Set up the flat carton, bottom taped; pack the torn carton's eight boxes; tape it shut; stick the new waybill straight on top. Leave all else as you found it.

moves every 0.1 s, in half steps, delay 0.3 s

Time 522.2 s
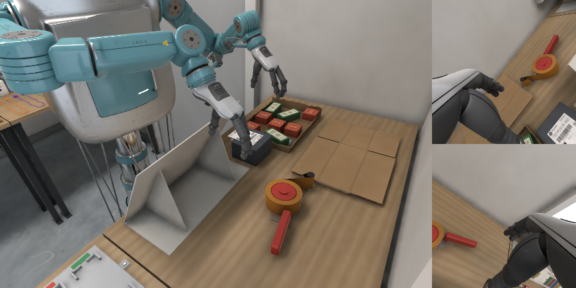C535 R500586379500600500565500424096t515488623i521606624m504606625e418532366 L535594464500600500435500576096t515512623i521394624m504394625e493578542

hold
E490501
E466502
E433504
E401506
E379508
E372508
E381508
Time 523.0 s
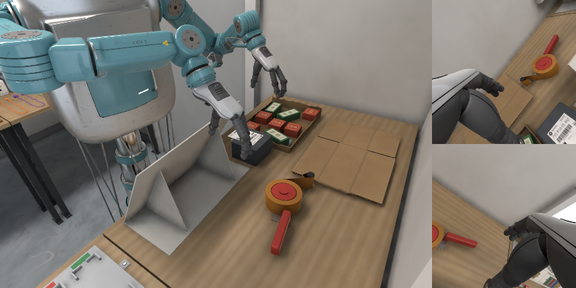C535 R500586379500600500565500424096t515488623i521606624m504606625e418532366 L535594464500600500435500576096t515512623i521394624m504394625e493578542

E405506
E440504
hold
hold
hold
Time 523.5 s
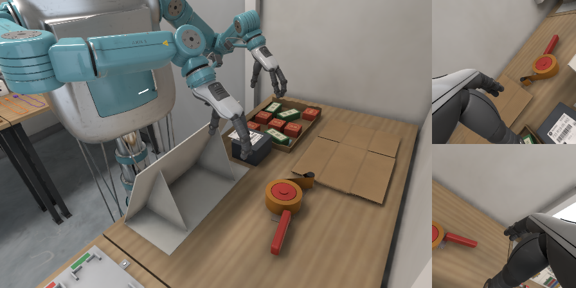C535 R500586379500600500565500424096t515488623i521606624m504606625e418532366 L535594464500600500435500576096t515512623i521394624m504394625e493578542

hold
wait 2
R493496508513500500500t500502501i500498501m500498500
R485492517527502499500t500507501i500493501m500492500
R477490523540502499500t500511501i500489501m500488500
R475488527553502499500t500512500i500487500m500488500
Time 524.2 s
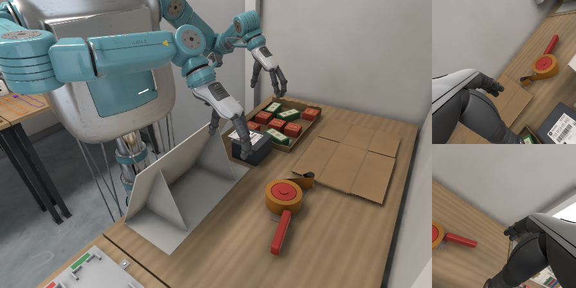C535 R500586379500600500565500424096t515488623i521606624m504606625e418532366 L535594464500600500435500576096t515512623i521394624m504394625e493578542

R472488532563502499500t500512500i500489500m500488500
R469486535567504498500t500512500i500489500m500488500
R467486539570504498500t500514500i500488500m500488500
R467492539570504498500t500513500i500489500m500488500
R467508536557502498500t500511500i500488500m500488500e454550487
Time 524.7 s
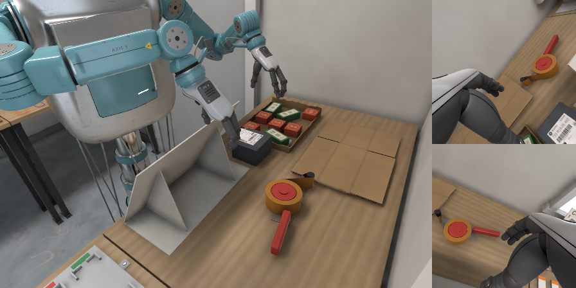C535 R495583387501592538563529428074t515502624i521590625m504592625e409536360 L535594464500600500435500576096t515512623i521394624m504394625e493578542

R466526532540502499500t500509500i500495500m500493500
R471538525521500501500t500502500i500494500m500495500
R478538520t500502500m500496500
R489524511502500499500m500499500
Rt501512498i500492498m500496499
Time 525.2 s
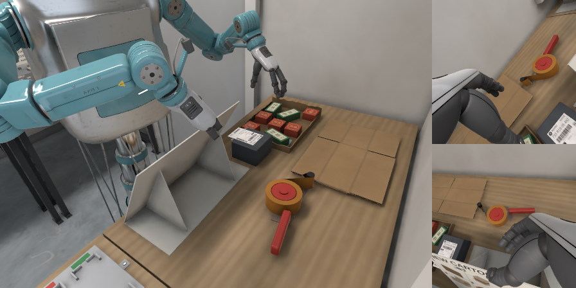C535 R486583398504560580562561451038t515520624i521573626m504573625e397549356 L535594464500600500435500576096t515512623i521394624m504394625e493578542

R499502498t500501500i500499500m500499500
Rt500508498i500495499m500496499
R498504501t499499501i500501501m500498501
R489524509t500501500i500499500m500499500
R477542516t501509498i500494498m500497499
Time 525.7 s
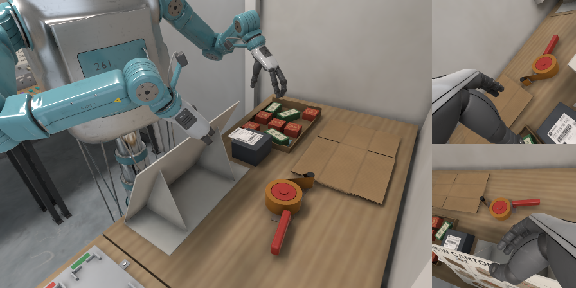C535 R483588401504557582563562453027t516527624i521567625m504570625e394553356 L535594464500600500435500576096t515512623i521394624m504394625e493578542

R475546517t500499500i500501500m500499500
R481540515i500502501
R489526509m500501501
Rt500498501
hold
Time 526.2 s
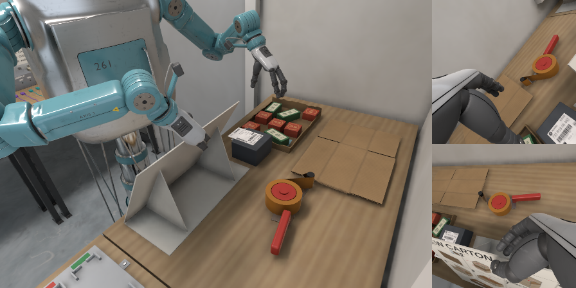C535 R479595403504557582563562453017t516532623i521563624m504566625e391557356 L535594464500600500435500576096t515512623i521394624m504394625e493578542

hold
Rt500503500i500496500m500497500
Rt500505500i500494500m500495500
Rt500505500i500494500m500494500
Rt500504500i500494500m500494500
Rt500504500i500494500m500494500
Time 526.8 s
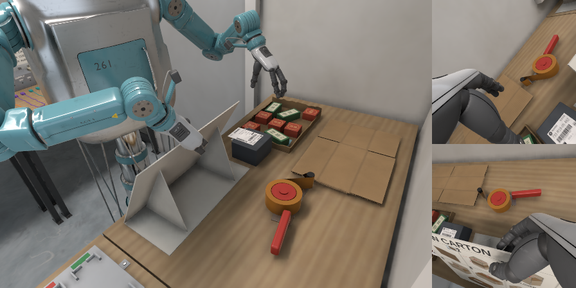C535 R478598404504557582563562453022t515528624i521565626m504565626e389559356 L535594464500600500435500576096t515512623i521394624m504394625e493578542

Rt500504500i500494500m500494500
Rt500504500i500493500m500494500
Rt500504500i500494499m500500499
Rt500505500m500501499
Rt500505500
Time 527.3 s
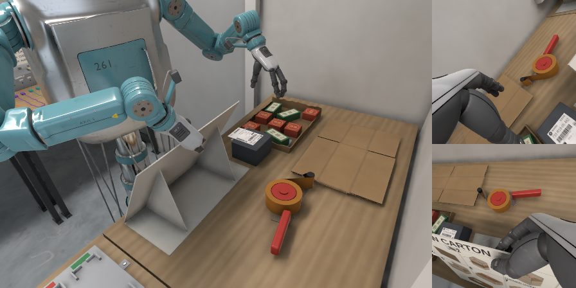C535 R478598404504557582563562453006t515535624i521556626m504557626e389559356 L535594464500600500435500576096t515512623i521394624m504394625e493578542

Rt500506498i499494498m500497499
Rt502517493i498486494m500492497
Rt503527486i498478489m501488495
Rt504530484i498477488
Ri499477488m501490495
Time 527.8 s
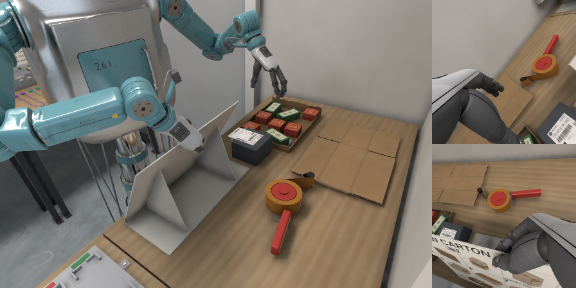C535 R478598404504557582563562453000t515539625i521553626m504556625e389559356 L535594464500600500435500576096t515512623i521394624m504394625e493578542

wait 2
R487490510496498495500
R473482521491498489500
R456474532486500483500
R444466539484500477500
R436452545483500475500e450490486
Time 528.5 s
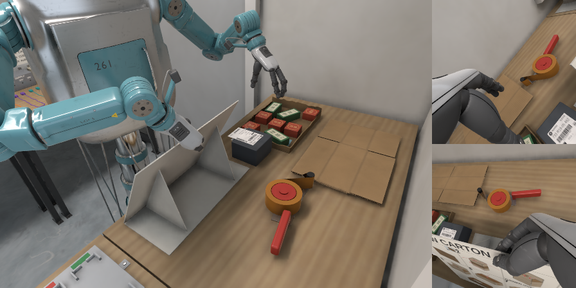C535 R477597405505558581563561453000t515540624i521551625m505554624e388559356 L535594464500600500435500576096t515512623i521394624m504394625e493578542

R442438543483500475500e463484486
R477422510489510486500
R518416471496520495500
R547418443500530500500
R558430431501536502500
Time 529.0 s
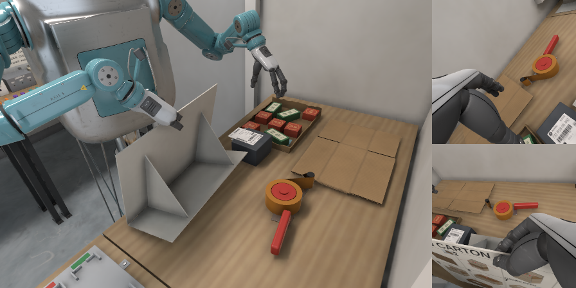C535 R465589413516567573572542445000t515540624i521551625m505554625e377557353 L535594464500600500435500576096t515512623i521394624m504394625e493578542

R563446425500542500500
R567462417500546500500e534472501
R569478413500550500500t506529485m499489494e537478504
R569488413500552500500e540488509
R566496412499554498500e547490514
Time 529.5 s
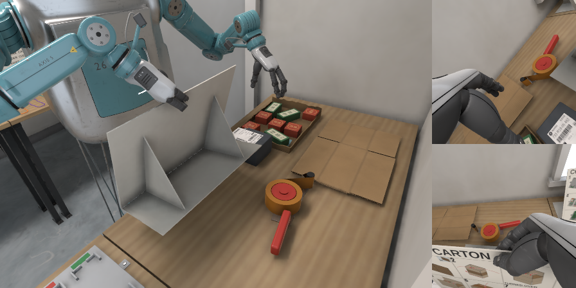C535 R475568400538568562556537425000t515540623i521551625m506554625e384548351 L535594464500600500435500576096t515512623i521394624m504394625e493578542

R566498412499554498500e549488517
R563500412499556498500e556488522
R562500413500556500500e561488529
R558502416500556500500e564486533
R557504420499556498500e567484539
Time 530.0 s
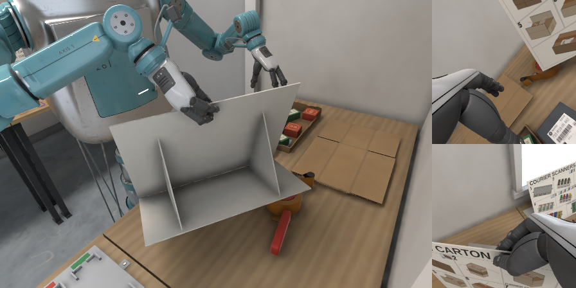C535 R492565379560568541520537409000t515540623i521551625m503554624e396544353 L535594464500600500435500576096t515512623i521394624m504394625e493578542

R552510424497554500500e567484546
R546512429498550501500e568482554
R537516440498542501500e562480553
R531516452499536498500e555472551
R522514463499528498500e543470542
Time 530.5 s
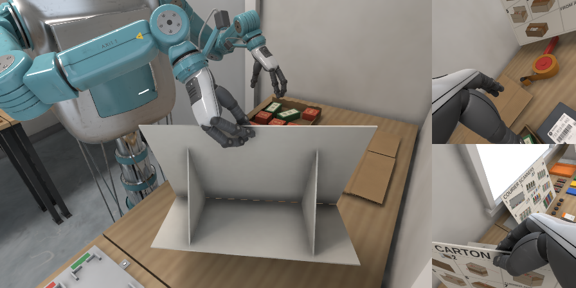C535 R509566355573568508475538411000t515540623i521551625m503554624e412540363 L535594464500600500435500576096t515512623i521394624m504394625e493578542

R516508472497520500500e535474538
R508506484e520486522
R503500495500504500500
hold
hold
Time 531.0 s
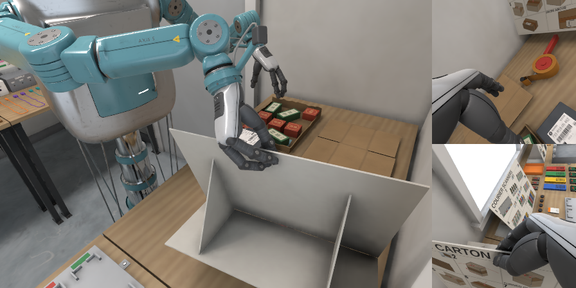C535 R517570341571568484447537424000t515540623i521551625m503554624e425533375 L535595464500600500435500576096t515512623i521394624m504394625e493578542

R495506491500502500500
R490512480500506500500
R485518468501508502500
R483524460501510502500
R480536455501512502500
